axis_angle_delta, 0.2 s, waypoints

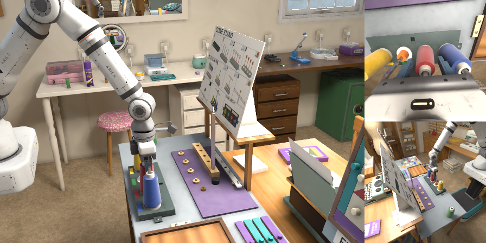R 519 -197 95, 0 0 -100, -4 -100 0, 66. Camera 355 -1150 671, 26 88 -39, 95 -30 -3

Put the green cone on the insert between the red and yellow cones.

position: 0.0 0.0 2.8
